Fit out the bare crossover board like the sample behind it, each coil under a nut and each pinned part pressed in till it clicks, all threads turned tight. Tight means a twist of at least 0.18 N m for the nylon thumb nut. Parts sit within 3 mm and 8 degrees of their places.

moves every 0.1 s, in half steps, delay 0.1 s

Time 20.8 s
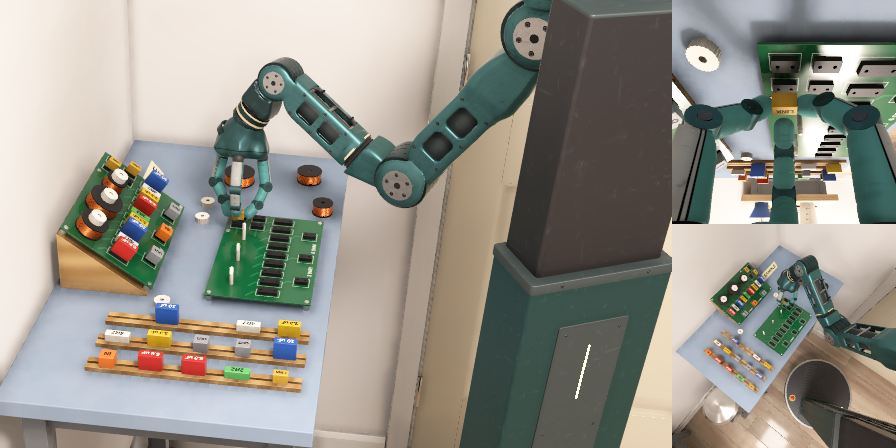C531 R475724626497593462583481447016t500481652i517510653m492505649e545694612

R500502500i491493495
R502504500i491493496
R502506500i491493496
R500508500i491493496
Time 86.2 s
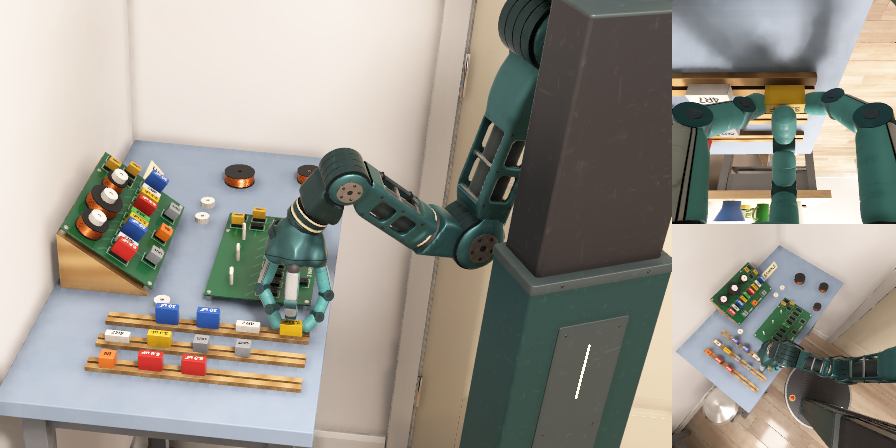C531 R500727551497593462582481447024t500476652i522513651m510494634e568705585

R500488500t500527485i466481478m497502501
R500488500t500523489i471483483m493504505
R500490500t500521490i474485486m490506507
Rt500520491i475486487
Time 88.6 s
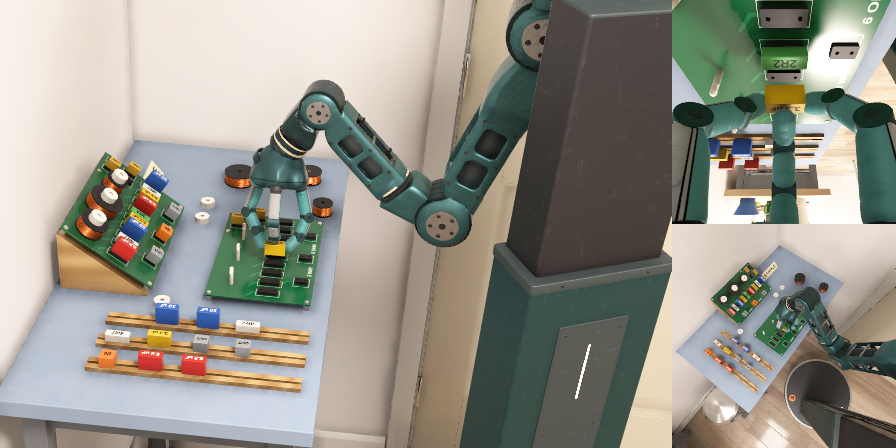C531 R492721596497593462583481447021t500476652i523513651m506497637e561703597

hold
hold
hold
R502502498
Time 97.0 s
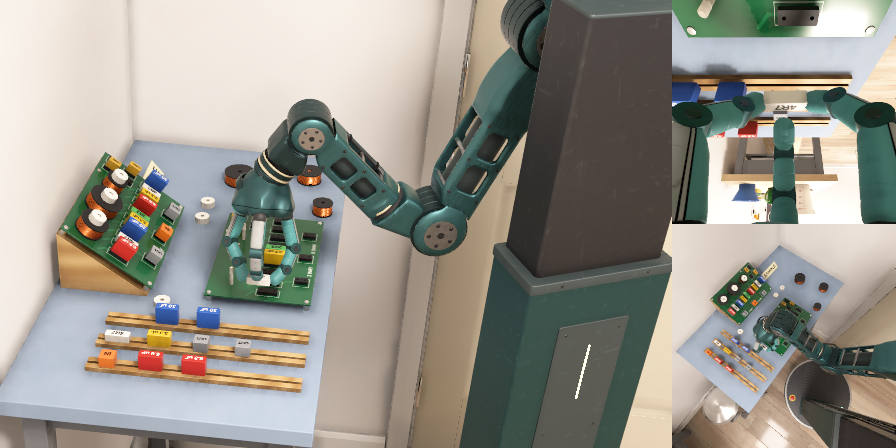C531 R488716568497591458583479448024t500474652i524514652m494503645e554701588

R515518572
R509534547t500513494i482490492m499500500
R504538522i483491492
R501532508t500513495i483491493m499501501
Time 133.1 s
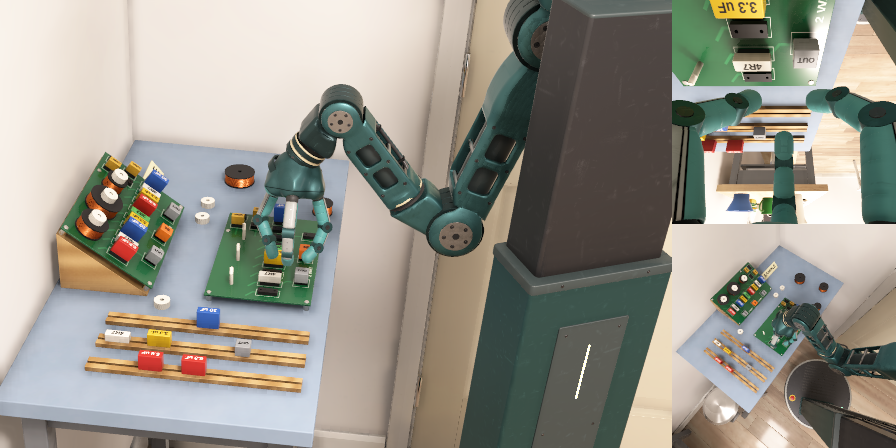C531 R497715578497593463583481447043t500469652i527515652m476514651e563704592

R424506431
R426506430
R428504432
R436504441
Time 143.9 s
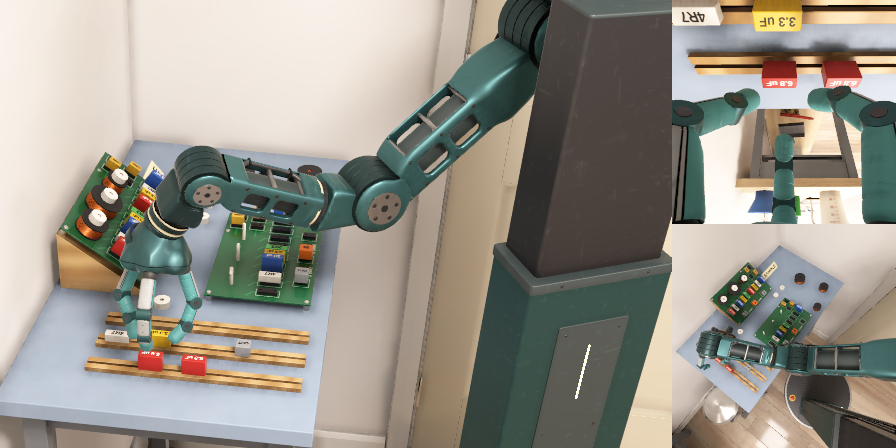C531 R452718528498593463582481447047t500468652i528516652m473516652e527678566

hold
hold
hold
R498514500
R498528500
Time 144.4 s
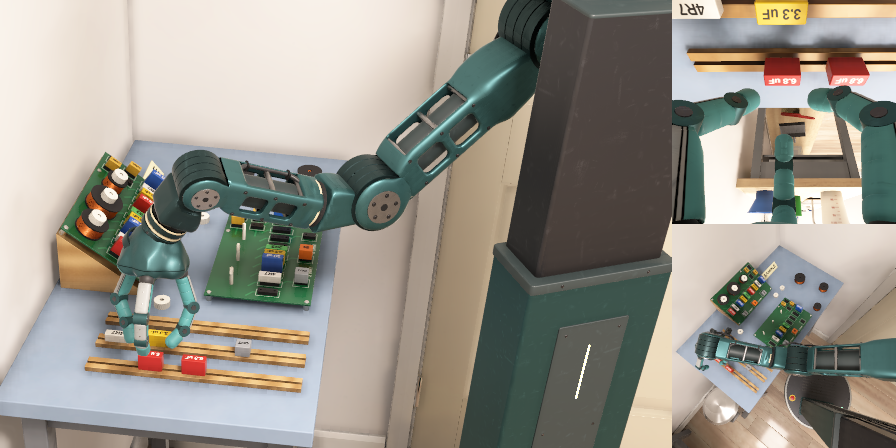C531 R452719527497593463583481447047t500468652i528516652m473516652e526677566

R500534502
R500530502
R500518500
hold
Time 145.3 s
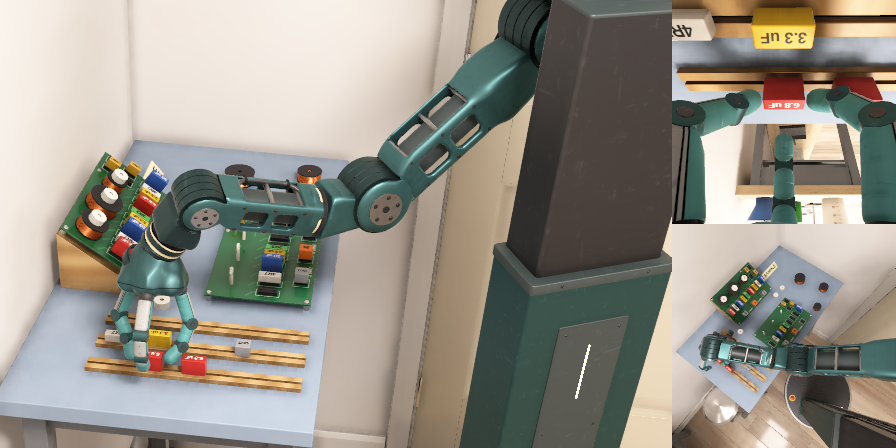C531 R451726527497593463583481447043t500470652i526515652m475515652e527678566

Rt500520490i473484484m525485485
Rt500532482i461478471m536479473
Rt500532481i461478470
Rt500534481i460477470m515492490
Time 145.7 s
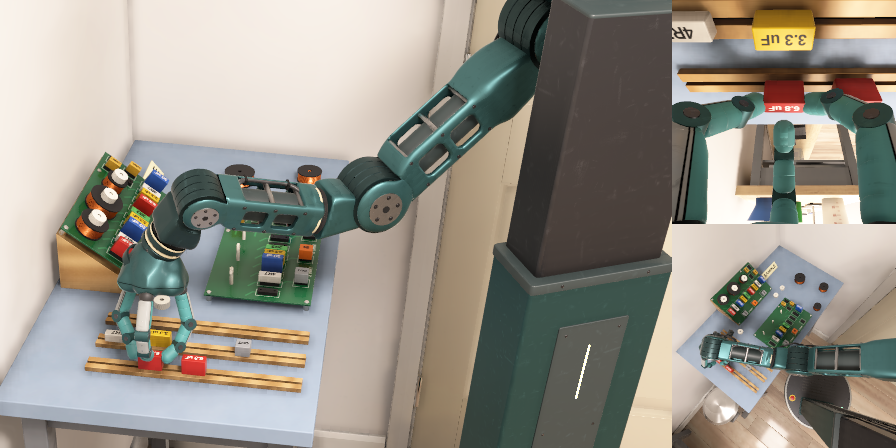C531 R451726527497593463582481447018t500475651i522513651m499501640e527679566

Rt500533481m500500504
R500498502m495503509
R500496502m496502506
R500490500t500532482i462478472m499501501
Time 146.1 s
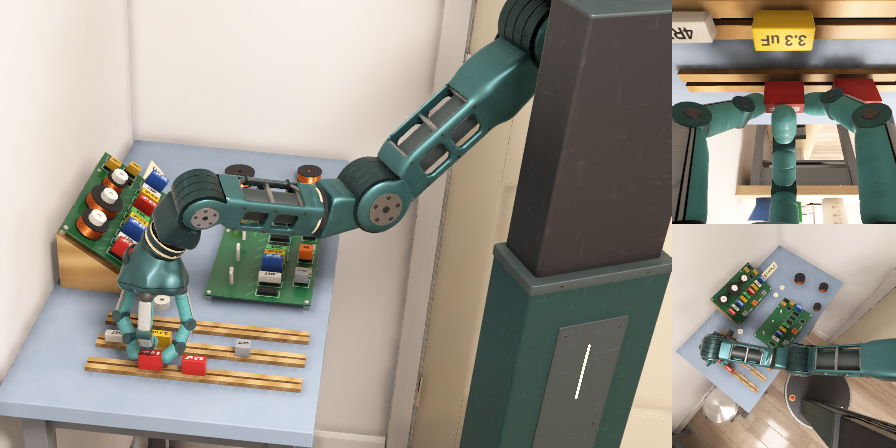C531 R451726527497593463583481447025t500475651i522512651m510494633e527679566

R500486500t500529484i465480476m498501501
R500488500t500525487i470482481m495503504
R500490500t500523489i473484484m492505506
Rt500522490i474485486m492504506
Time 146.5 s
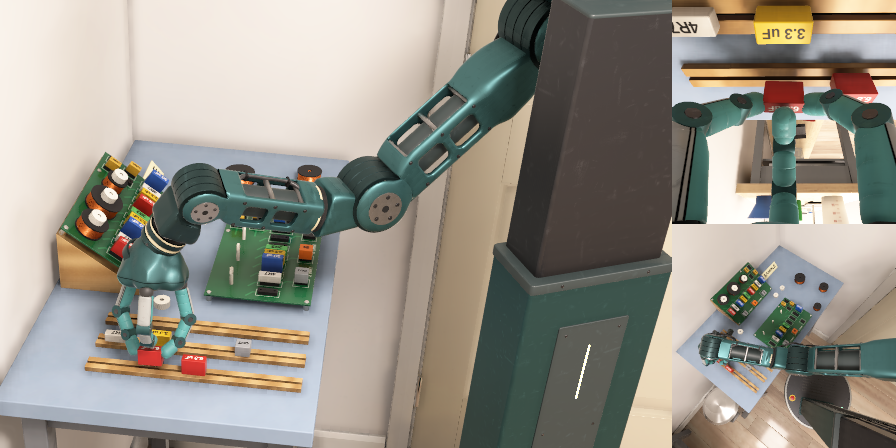C531 R451724528497593463582481447023t500474652i521512651m507496636e527678566

Rt500523489i473484485m497502502
Rt500527486i470482481m503498497
Rt500528485i467481478m506496494
R500496500t500529484i466480476m506496494
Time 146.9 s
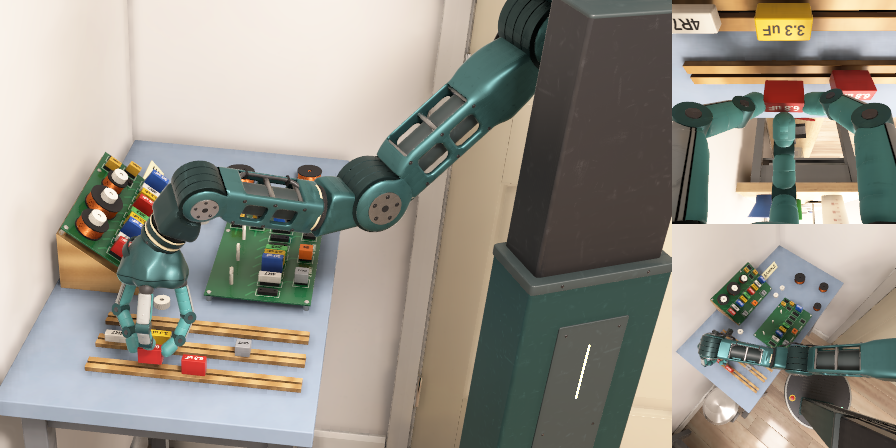C531 R451723527497593463583481447019t500475652i522513652m502499640e527678566

R500484500i465480476m504498497
R502468502m501499500
R508454511
R519448523
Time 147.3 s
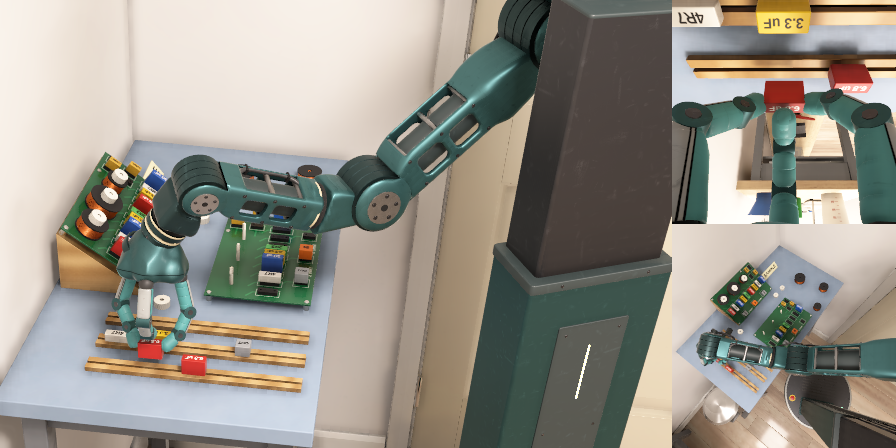C531 R451720528497593463582481447023t500475651i522513652m508496635e527678566

R539466548500498500500
R556488569
R564500580t500528485i466480477m499501501
R564502580
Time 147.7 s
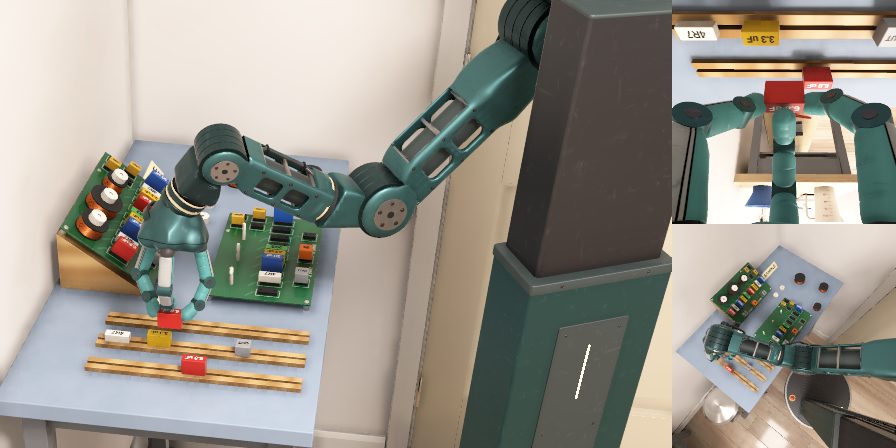C531 R459712537497593463583482447023t500475651i522513652m507496636e531684571

R564502580
R564502580
R563502578
R564502580
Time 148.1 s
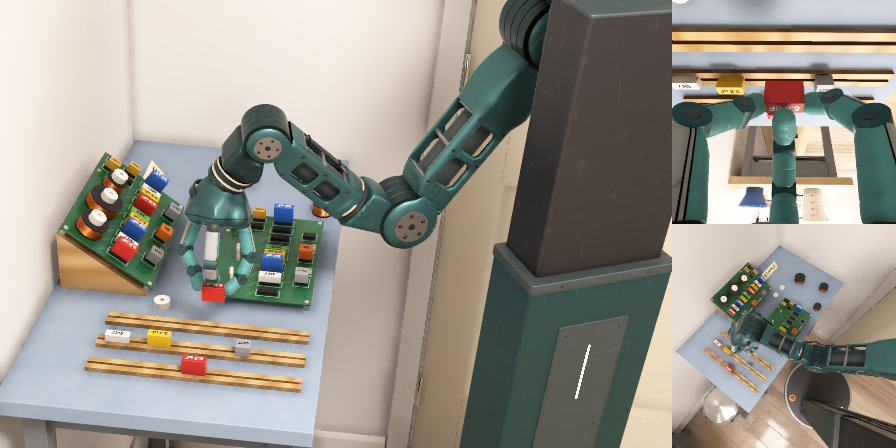C531 R473712554496593463583482447022t500475651i522513652m506496637e542694580

R564502580
R559504575
R545520557
R529536535
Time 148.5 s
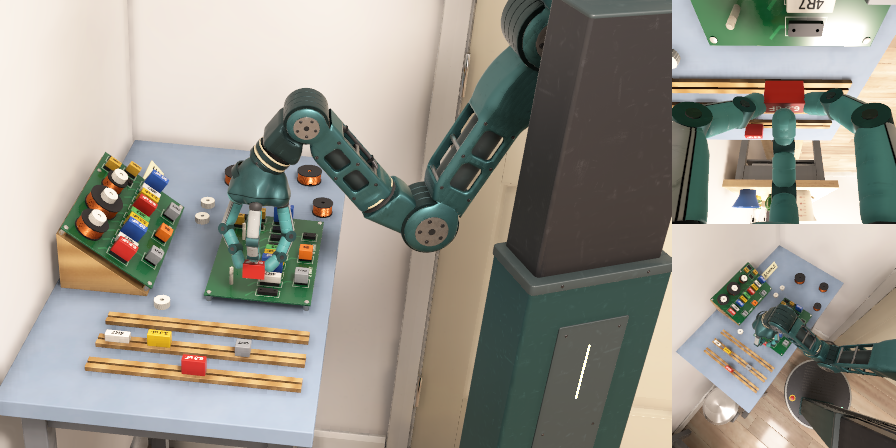C531 R487713570496593463583482447022t500475651i522513652m506496637e552700588

R513538516
R503530504
R500518500
hold
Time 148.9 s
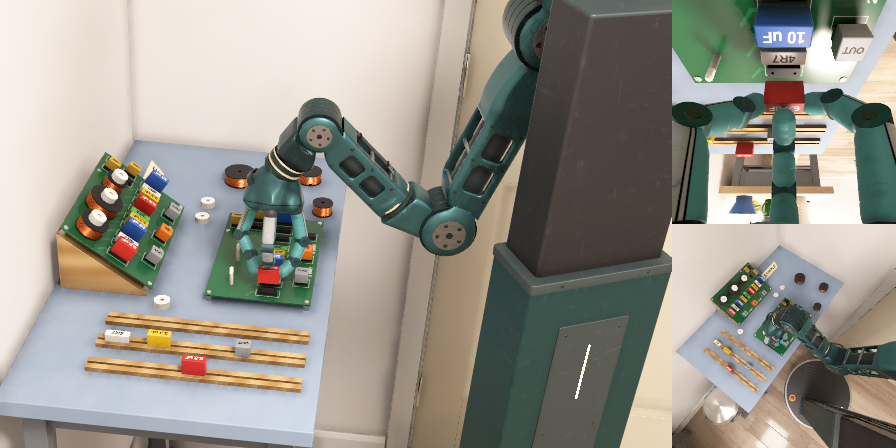C531 R491720575497593463583481447022t500475651i522513652m506496637e560703591

hold
hold
R500502500
R500504500
R502510500
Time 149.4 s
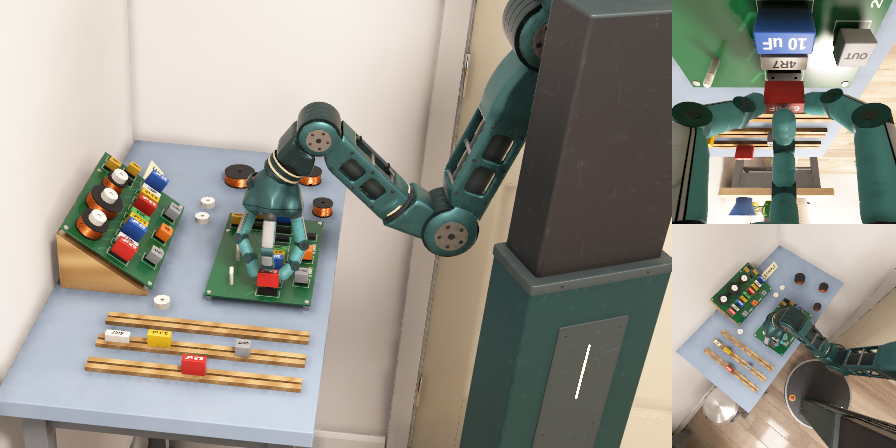C531 R490721575497593463583481447022t500475651i522513652m506496637e560703591

R502512500
R500516500
R500520500
R502526498
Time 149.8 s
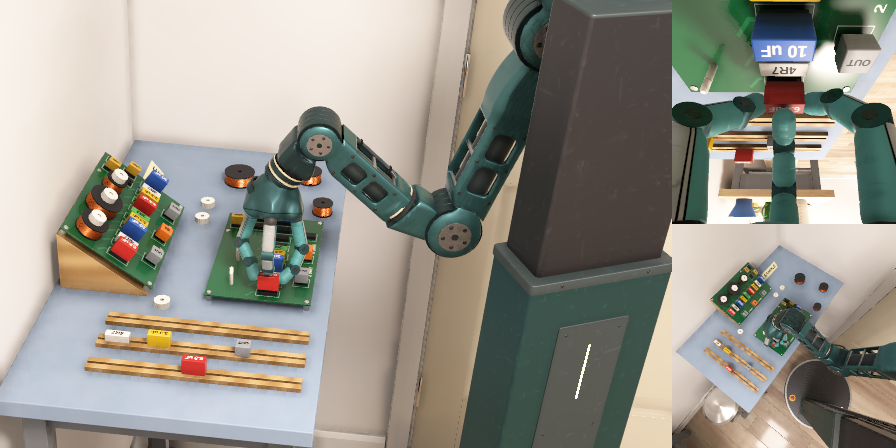C531 R491723575497593463583482447022t500475651i522513652m506496637e561703591

R502530498t500528485i465480476m501499499
R502528498i464479475
R502526500t500530484i463479474m503498497
R500516500t500531483i462478473m503498497
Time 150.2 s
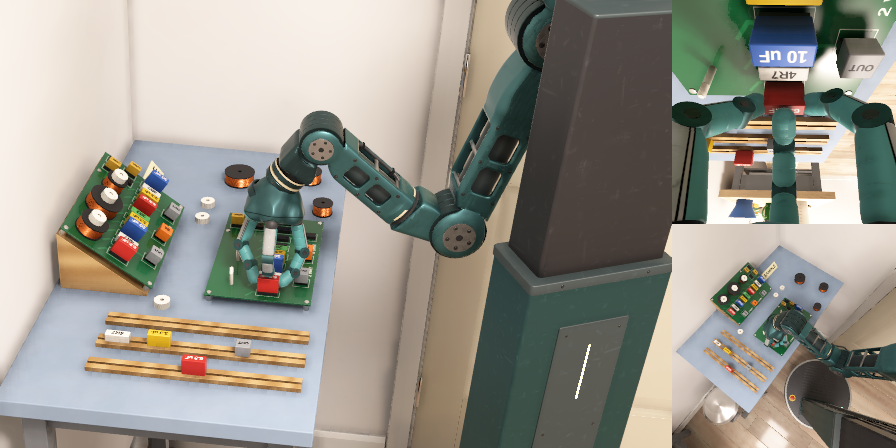C531 R491724575495593463583483447022t500475651i522512651m507496636e562703591

R500506500i462478472
R500500500
R500496500m500500501
R500496500
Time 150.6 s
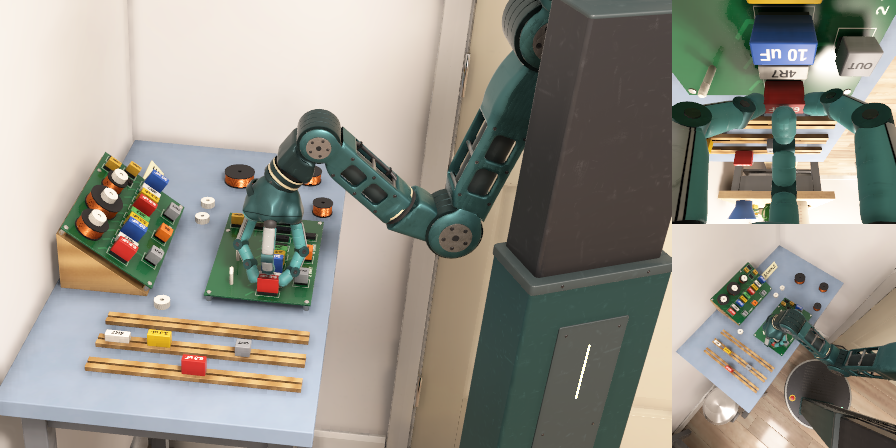C531 R491724575497593463583482447024t500475651i522513651m510494634e562703591

Rt500530483i463478472m499501501
Rt500530484i463479474m499501501
hold
Rt500523490i471483483
R500498500t500508497i489494496
R500500500t500499500i500500499
Ri501500500
Rt500499499i501500499m498501500
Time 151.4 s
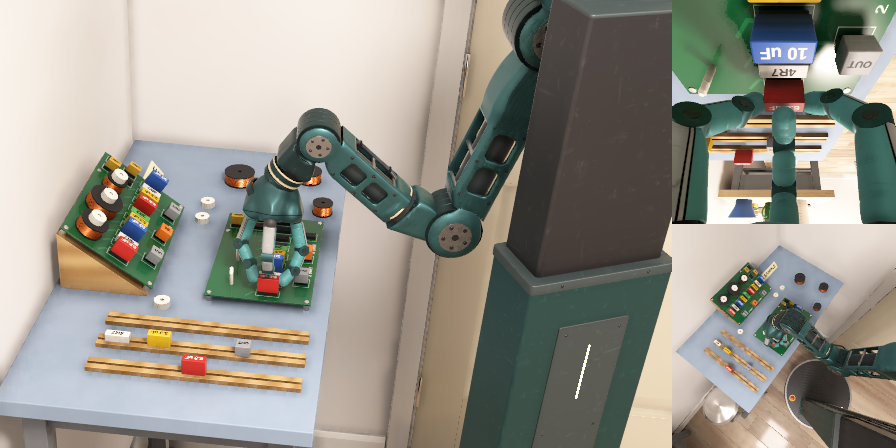C531 R491723575497593463583481447026t500473652i523514652m509495635e562703591

R498500502t500499499i501501499m497502500
Rt500494500i504502500m489506506
R500498502t500492501i505503501m477513513
R500496500t500495501i505503501m473515514
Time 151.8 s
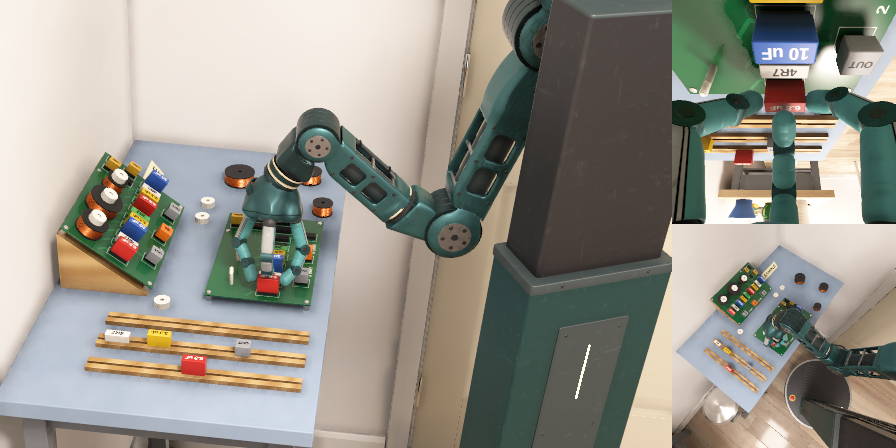C531 R490723575497593463583481447026t500469651i526515652m502499638e561703591

R500482500t500499501i502501501m477513511
R497468496m484509505
R479462486t500501500m490506503
R456468472500500502500
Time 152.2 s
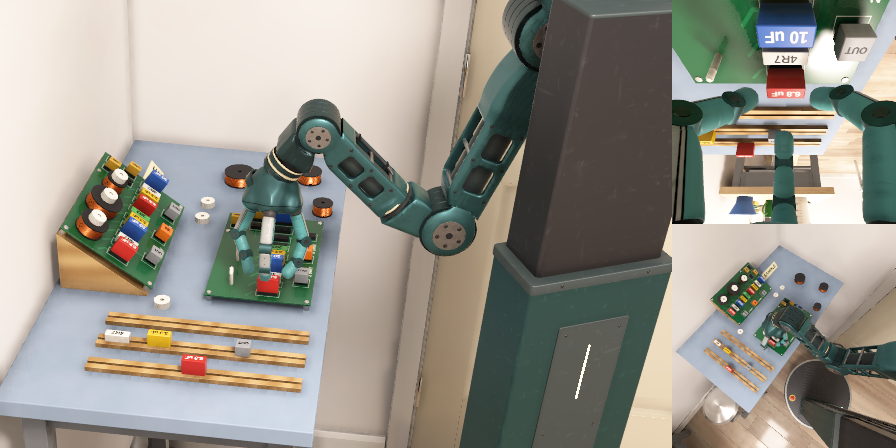C531 R490718575497593463583482447047t500466653i529517653m476514651e559702591

R433484457501500504500
R417500446501500504500
R410506441501500504500
R410506441499500506500
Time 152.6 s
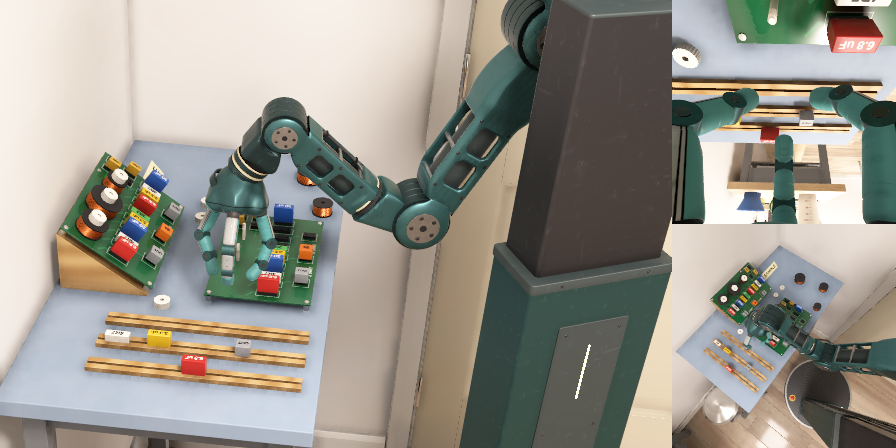C531 R474716565495593463583483447050t500467652i529517653m472516652e547697587

R410506441499500506500
R412506443
R410506443499502506500
R412508443499502508500
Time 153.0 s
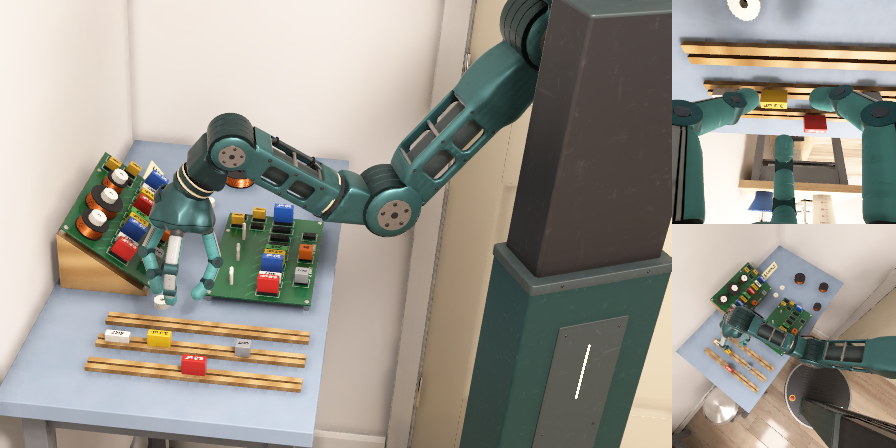C531 R455717553493593463584485448050t500467652i529517653m472516652e534689580

R421508449
R435510457501500504500
R458516473501500504500
R479522488
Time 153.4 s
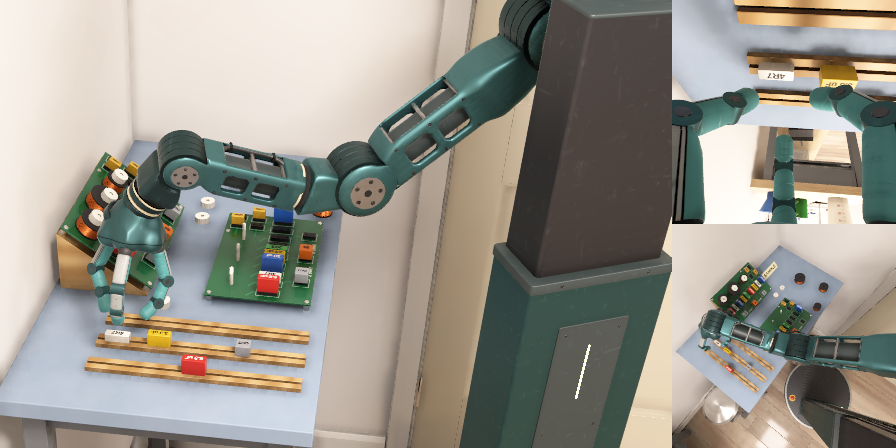C531 R439719542491593463584488447050t500467652i529517653m472516652e522676574

R494518499
hold
hold
R500500500
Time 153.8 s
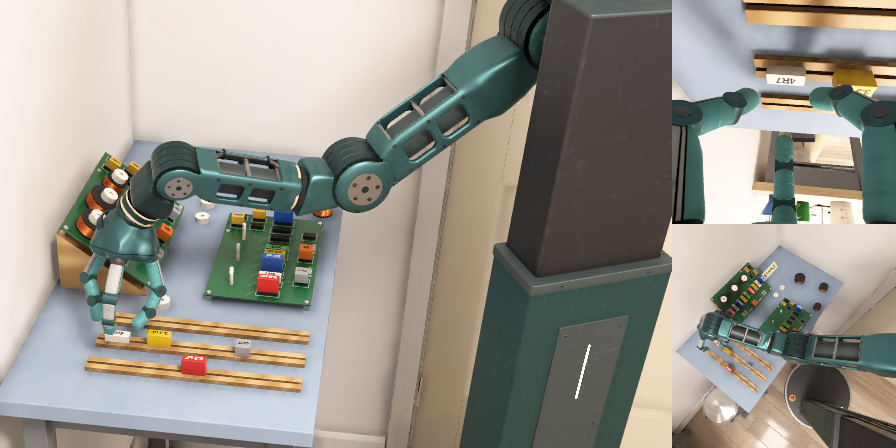C531 R437722542489592463584489447050t500467652i529517653m472516652e521674573

R500502500
R500514500
R500528500
R500532502
R500528502
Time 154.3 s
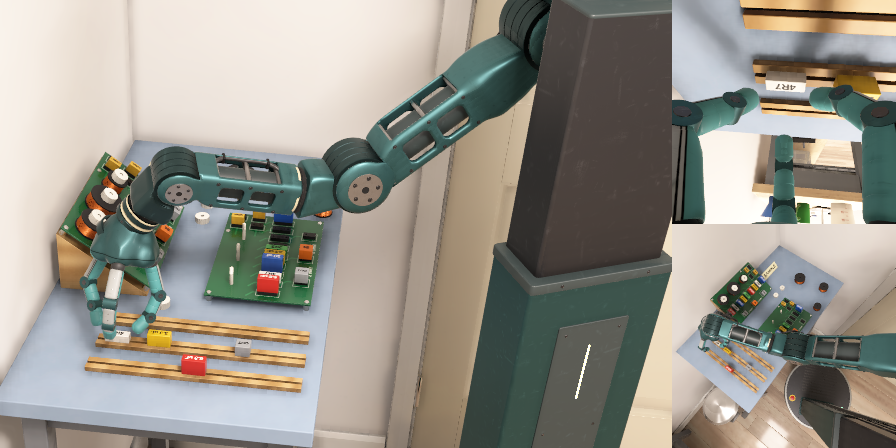C531 R437725542489592463584489447050t500467652i529517653m472516652e521675573

R500518502
hold
hold
Rt500502500i498499500m502499500
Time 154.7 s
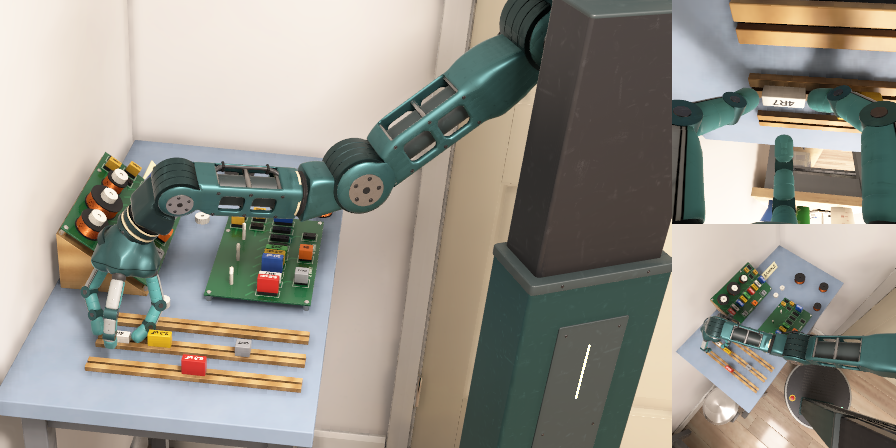C531 R437729542489592463584489447048t500467652i527516652m472516652e521675573

Rt500508500i493496500m507496500
Rt500504500i499500500m501499500
Rt500509497i489494496m512493495
R500502500t500521490i474485485m526485485
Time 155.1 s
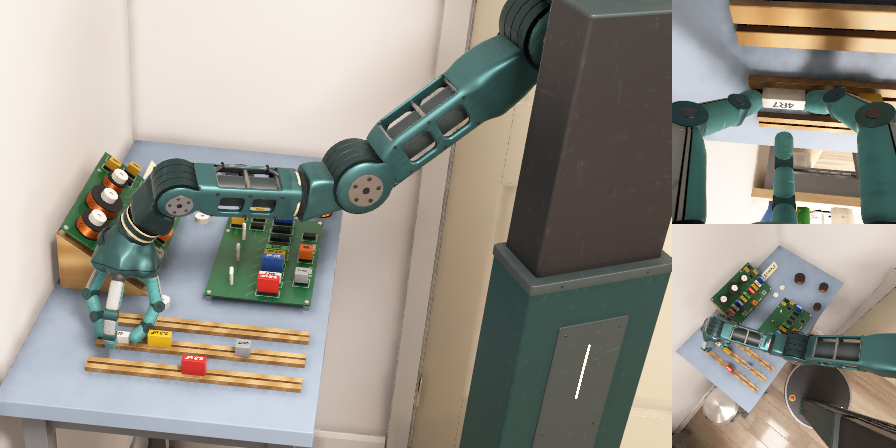C531 R437729542490593464584489447040t500471653i524514652m476514652e521675573

Rt500532482i461478471m537479472
Rt500532482i461477470m529483477
Rt500531484i462478473m512493493
Rt500525488i467481480m492504511
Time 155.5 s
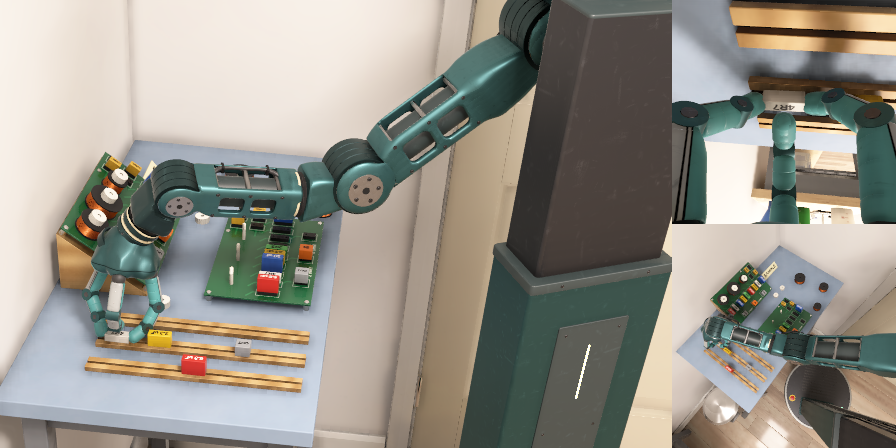C531 R437729542489593464584489447025t500474651i523513651m509495630e521675573

R500498502t500519492i474485486m483510517
R500496502t500515495i479488491m483510514
R500490500i481489491m490506506
R500486500t500514494i484491493m495503502
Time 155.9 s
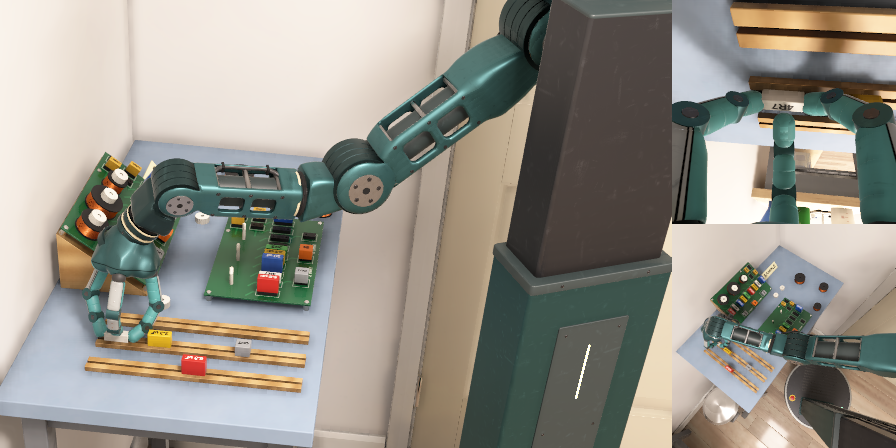C531 R437729542489592463584489447021t500472652i522513651m498501643e521675573

R500488500t500514494i485492493m497502501
R500492500t500515494i484491493
R500494500t500516494i481489491m501499499
Rt500517493i480489490m503498498
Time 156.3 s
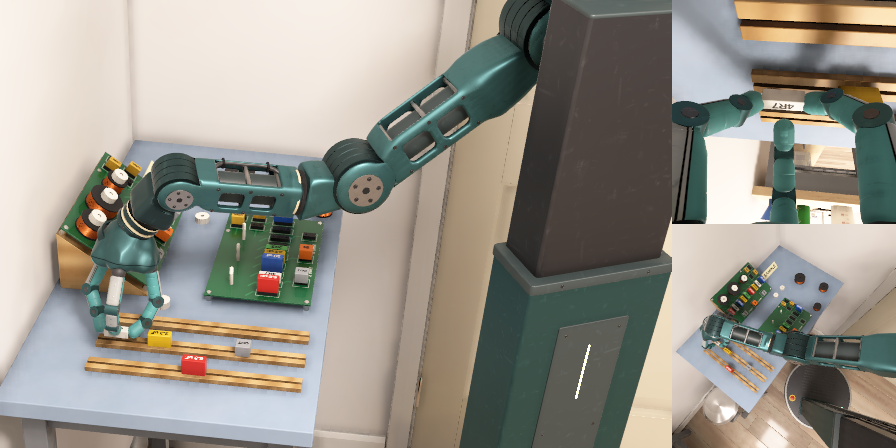C531 R437727542489592463584489447025t500472652i523513652m492504646e521675573

Ri480488490
hold
R500496500
R500482500
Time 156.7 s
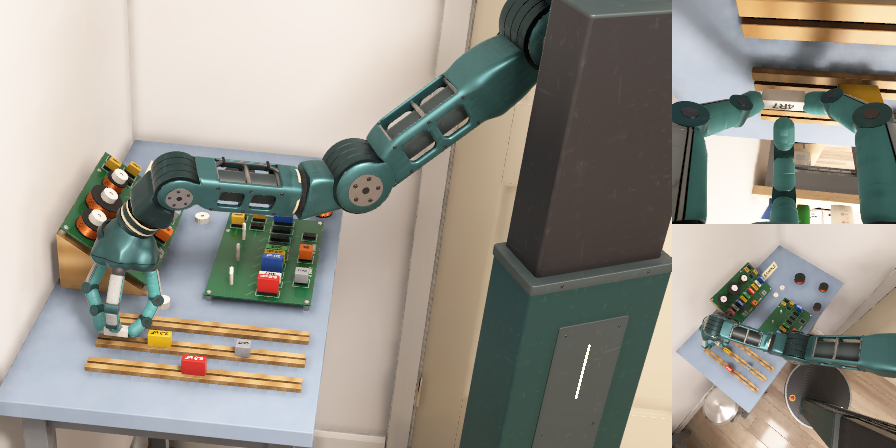C531 R437726542489592463584489447023t500472652i523513652m495503644e521675573

R503464504
R513454518
R525452536
R542468561t500518492i477487488m502499498
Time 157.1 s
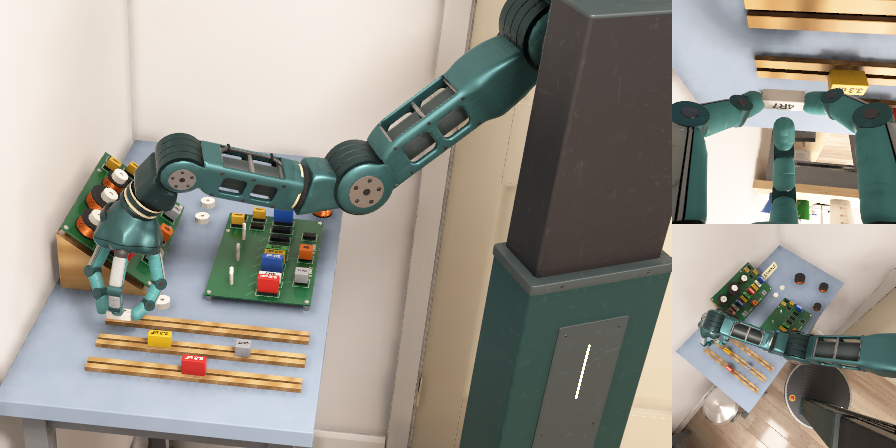C531 R439718545489593464584489447023t500472652i523513652m495503644e522676574

R556490581t500522490i473485485m506497496
R563500590t500525488i469482481m509495493
R564500592t500528486i466480477m511494492
R564502592t500531483i463479473m510494492
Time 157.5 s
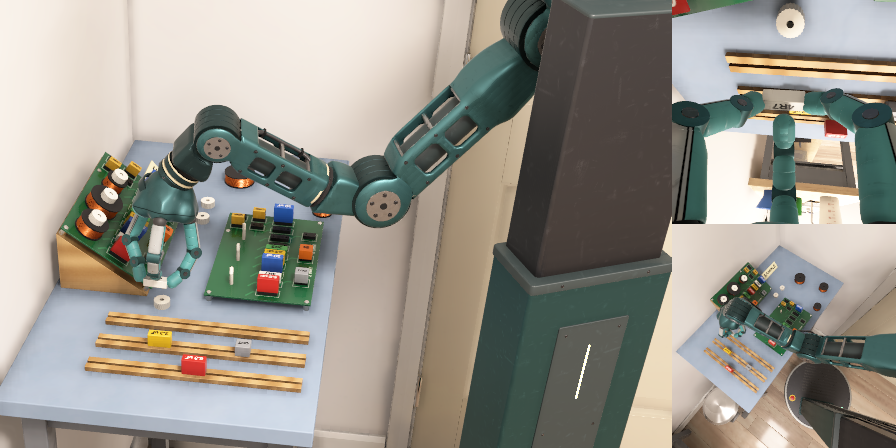C531 R451715562489592463584489447020t500473652i522513652m502499639e530686582

R563502590t500534481i460477469m508495494
R563502590t500532482i461478470m503498498
R562500590t500531483i462478472m499501502
R562500590t500530484i463479473m496502504
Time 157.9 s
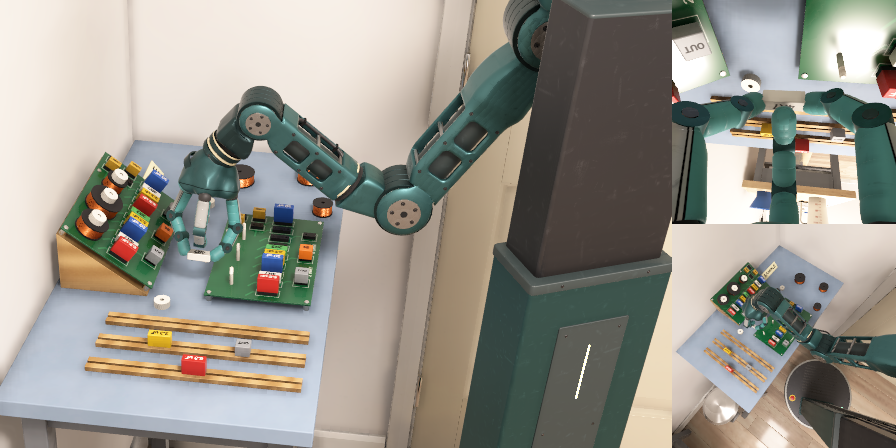C531 R465716581489592463584489447026t500473651i522513652m510494633e541695592

R563500590t500529485i464479475
R563502590
R562502590t500523489i470483481m494503504
R562500590t500519492i475486486m490506507
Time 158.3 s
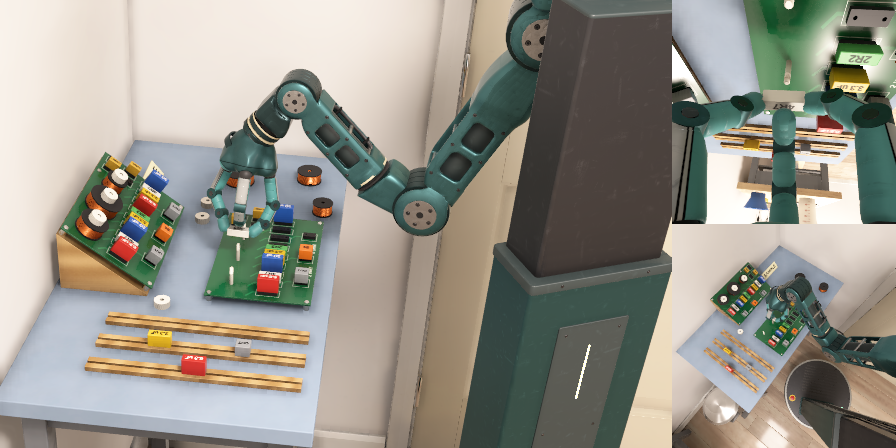C531 R479716601489592463584489447023t500473651i522513652m506496636e551699599

R561500586t500512496i483490492m485509510
R555504577t500513495i481490491m490506507
R545510565t500515494i480489490m496502502
R528520540t500516494m501499499
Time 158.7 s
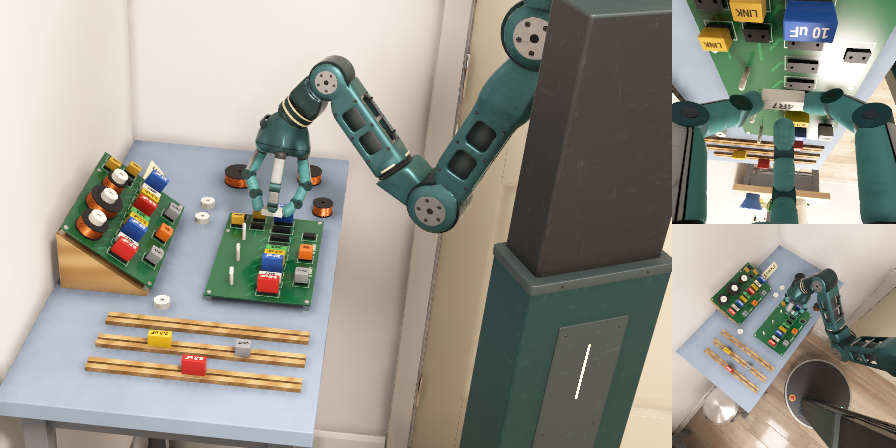C531 R491716618489592463584489447025t500472652i522513652m493504646e558701605

R511526516i480489490m503499498
R501518504i480489490
hold
hold
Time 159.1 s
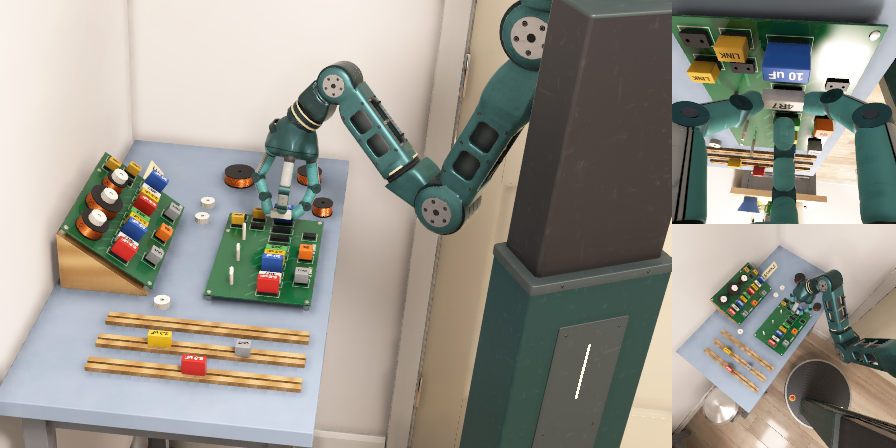C531 R494720622489592463584489447023t500472652i522513652m495503644e562702606

hold
R502514500
R502524500
R502518500
hold
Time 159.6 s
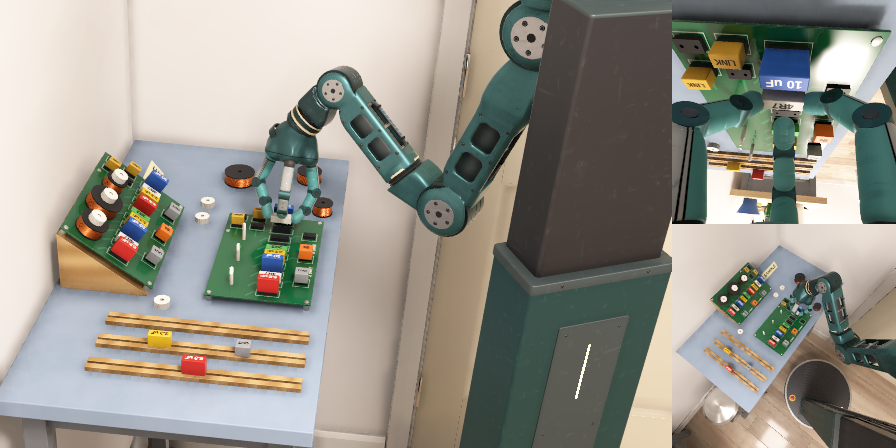C531 R494723622490592463584489447023t500472652i522513652m496503644e563703605

hold
hold
R502502500
R502504500
R500508500
